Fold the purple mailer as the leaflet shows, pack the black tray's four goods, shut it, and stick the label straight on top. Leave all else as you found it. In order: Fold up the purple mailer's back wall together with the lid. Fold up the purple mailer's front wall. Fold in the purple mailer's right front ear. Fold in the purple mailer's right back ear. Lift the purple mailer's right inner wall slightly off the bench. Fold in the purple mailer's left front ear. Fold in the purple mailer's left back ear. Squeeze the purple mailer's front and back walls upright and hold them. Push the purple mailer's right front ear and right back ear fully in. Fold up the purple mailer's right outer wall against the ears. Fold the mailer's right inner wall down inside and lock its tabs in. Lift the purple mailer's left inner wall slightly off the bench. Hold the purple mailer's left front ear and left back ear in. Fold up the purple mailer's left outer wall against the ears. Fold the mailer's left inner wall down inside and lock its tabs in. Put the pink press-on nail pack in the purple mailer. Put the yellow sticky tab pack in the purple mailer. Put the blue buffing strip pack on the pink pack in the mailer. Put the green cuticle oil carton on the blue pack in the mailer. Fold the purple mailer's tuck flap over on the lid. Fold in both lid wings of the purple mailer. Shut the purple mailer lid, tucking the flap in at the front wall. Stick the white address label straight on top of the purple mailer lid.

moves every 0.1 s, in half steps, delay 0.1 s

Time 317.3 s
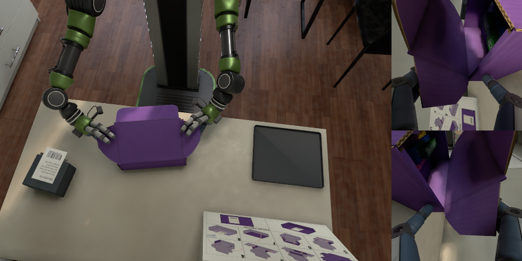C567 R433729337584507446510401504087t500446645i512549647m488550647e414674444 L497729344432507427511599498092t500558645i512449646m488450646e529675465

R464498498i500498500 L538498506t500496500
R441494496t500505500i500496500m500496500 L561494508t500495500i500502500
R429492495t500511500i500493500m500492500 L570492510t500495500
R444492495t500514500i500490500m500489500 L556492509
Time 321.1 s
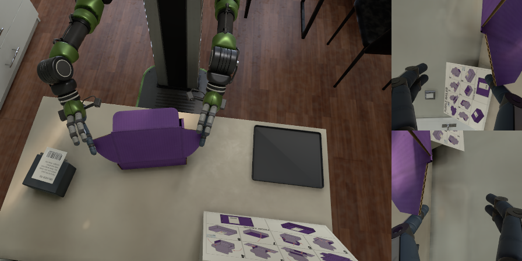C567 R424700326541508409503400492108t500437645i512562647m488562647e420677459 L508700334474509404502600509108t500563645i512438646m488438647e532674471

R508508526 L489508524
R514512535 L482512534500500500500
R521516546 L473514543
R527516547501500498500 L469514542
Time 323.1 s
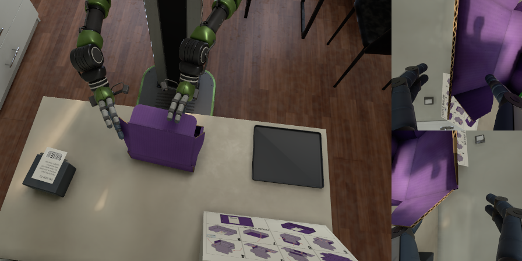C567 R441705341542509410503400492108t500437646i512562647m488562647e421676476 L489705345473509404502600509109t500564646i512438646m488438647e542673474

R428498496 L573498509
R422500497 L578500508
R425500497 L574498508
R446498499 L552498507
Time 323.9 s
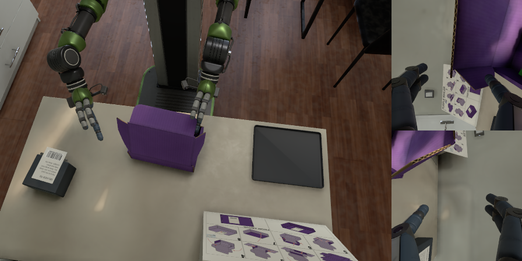C567 R425705339542509410503400492108t500437646i512562647m488562647e422676472 L505705346473509404502600509108t500563646i512438646m488438647e537671482

hold
L508498509506504495500
L519498514514510488500
L536498509526520482500
L549498494535526476500
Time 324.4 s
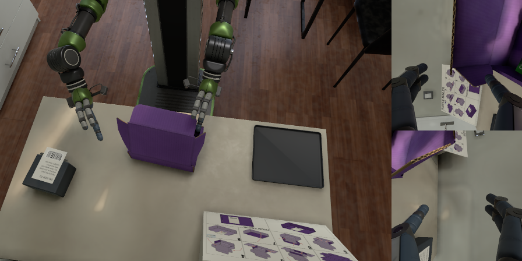C567 R425705339542509410503400492108t500437646i512562647m488562647e422676472 L508705348469519407509598517108t500563646i512438646m488438647e535671483

L559498474540532473500
R502500501499498502500 L564500458540538470500
R505500504500490507500 L559500447529556474500
R510502510502480514500 L550502443516576482500
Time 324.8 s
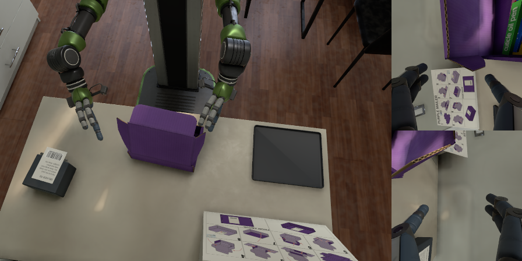C567 R426705340543509410504400492108t500437646i512562647m488562647e422676472 L516706342456540419527591531108t500563646i512438646m488438647e528675468

R517502518504464525500 L532502444506594489500
R525504526505452536500 L515502446499602494500
R533504529505440544500 L493500455496604495500
R540504530505436546500 L476502465496602495500
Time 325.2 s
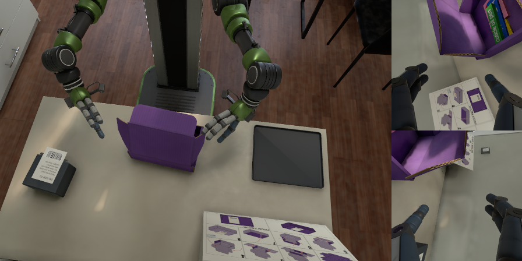C567 R430706343560520422523403493108t500437646i512562647m488562647e422676469 L518707334424544452543589514108t500563646i512438646m488438647e532676442

R544504528507436545500 L466502479496596495500
R545504526506440542500 L459502492498586496500
R542504521505448536500 L459502502497568498500
R538502516504458528500 L462500507498550499500
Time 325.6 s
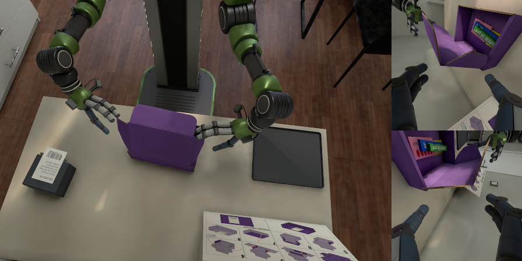C567 R437708347575538446546411501108t500437646i512562647m488562647e420677463 L512708332411545492546588490108t500563646i512438646m488438647e536673423

R526500512501472518500 L474500508498530499500
L485498506498516499500
hold
hold
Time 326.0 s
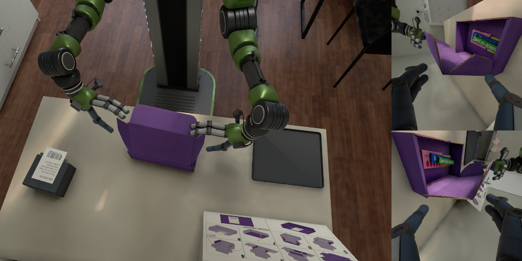C567 R440708349578544455553415507108t500437646i512562647m488562647e420677460 L509708333411546504545588483108t500563646i512438646m488438647e535671419

R500500503500500500500
hold
R502500501 L499500502
R516502499 L485502506
R530504497 L472504511502502501500
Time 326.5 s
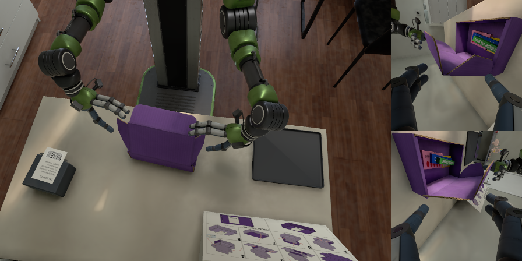C567 R441708348578545455553415507108t500437646i512562647m488562647e420677460 L508708333411546504545588483108t500563646i512438646m488438647e535671419

R534504498 L466506512
R531504498 L469504512502500501500
R523504502505504494500 L476504509504498501500
R518504506511508488500 L480502510508496503500
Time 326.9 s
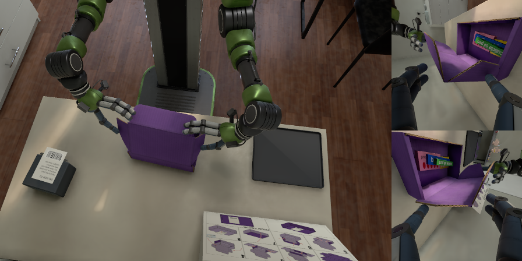C567 R446709348578544455551414505108t500437646i512562647m488562647e420677460 L503709335411545505544588485108t500563646i512438646m488438647e534672421

R518504509516510485500 L483500510508496503500
R520504510518510483500 L486500509508496503500
R521504508515510484500 L488500509505498504500
R521504508513508482500t500501500 L488500509505498504500
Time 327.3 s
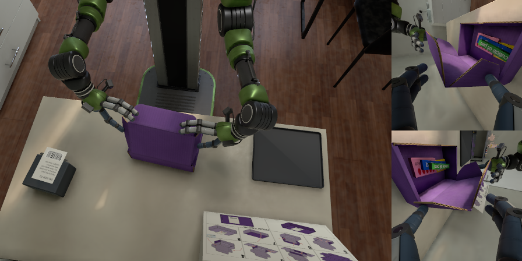C567 R449710349579542454545411496109t500436645i512562647m488562647e420677460 L501709336410544505543590489109t500564646i512438646m488438647e533672421

R525502506510508483500 L490500507
R529502504509506484500 L488500506
R534502501507506488500 L489500504502500501500t500499500
R535502496 L489500504
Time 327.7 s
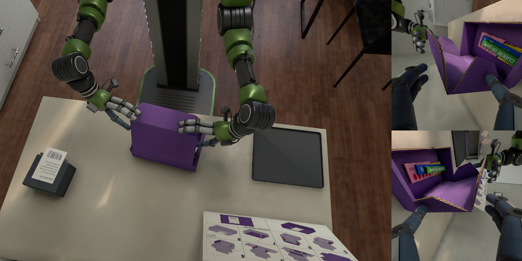C567 R453710349580538453537408489109t500436645i512562647m488562647e420677460 L500710337410543505542590490109t500564645i512438646m488438647e533672422

R527500497t500502501 L492498504
hold
R507498500500500497500 L495498504t500498500
Rt500502501
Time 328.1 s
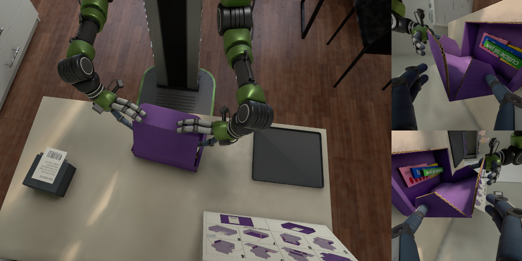C567 R456710349580537453536407488109t500436645i512562647m488562647e420677460 L499710337410543505542590491109t500564645i512438646m488438647e533672422

hold
Rt500503500
Lt500497501
hold
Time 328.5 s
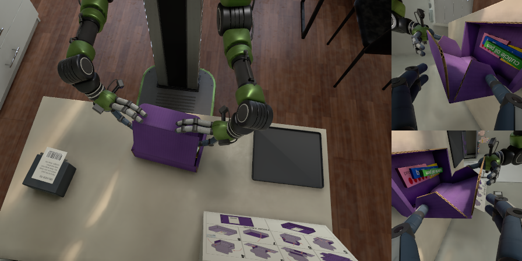C567 R456710349580537453536407488108t500437645i512562647m488562647e420677459 L499710337410543505542590491109t500564645i512438646m488438647e533672422

R503500502499500502500
R516502502496498515500 L502498501500502500500
R528504503493496530500 L502500501501504498500t500498501
R534504501491496536500 L502500501501506498500
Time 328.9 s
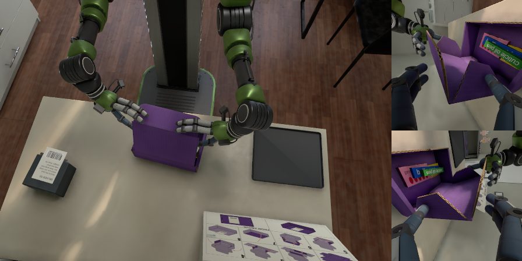C567 R458711349578541453541410489107t500438645i512562647m488562647e420677460 L499710337410543506543590490108t500563645i512438646m488438647e533672422

R534504501491496536500t500501501 L502500501501506498500
R524502501494498525500 L502498501501504498500
R513502502494496515500 L500500503501502498500
R508508513490488510500 L496506505503502492500
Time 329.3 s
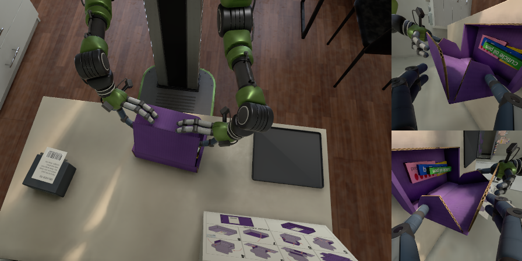C567 R462712349571552453556417494107t500437646i512562647m488562647e421677460 L499710337411544508543590490108t500563646i512438646m488438647e533672420

R508518523484478511500t500501500 L493514510506504485500
R511526533478470516500 L490520513508506476500
R511530536473468520500 L489524514507508470500t500499500
R511530533476472519500 L490526513504508468500
